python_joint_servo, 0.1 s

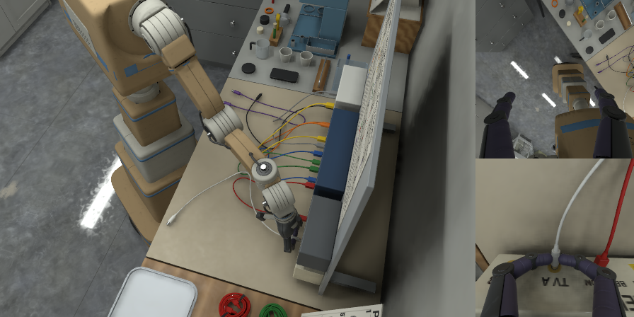R joints 12 31 90 62 12 -81 -140, 97 -775 41, 16 -21 -96, 79 61 0, 7, tips 0 -11 129, 0 13 130. L joints 161 -3 -147 73 -83 82 -141, 358 197 556, 0 0 -100, 0 -100 0, 126, tips 0 75 146, 0 -74 147. Torso joints 579. Base. Camera -298 -1099 1177, 31 48 -82, 82 -57 -3
right.servo_j([0.208, 0.547, 1.570, 1.086, 0.203, -1.419, -2.450])
right.gripper.move(0.007)
right.move_thumb(0.000, -0.011, 0.129)
right.move_index(0.000, 0.013, 0.130)
left.servo_j([2.805, -0.052, -2.563, 1.271, -1.449, 1.427, -2.453])
left.gripper.move(0.126)
left.move_thumb(0.000, 0.075, 0.146)
left.move_index(0.000, -0.074, 0.147)
torso.move(0.579)
base.move(0.000, 0.000, 0.000)

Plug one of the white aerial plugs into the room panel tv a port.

right.servo_j([0.209, 0.552, 1.569, 1.073, 0.202, -1.412, -2.449])
right.gripper.move(0.000)
right.move_thumb(0.000, -0.001, 0.123)
right.move_index(0.000, -0.002, 0.121)
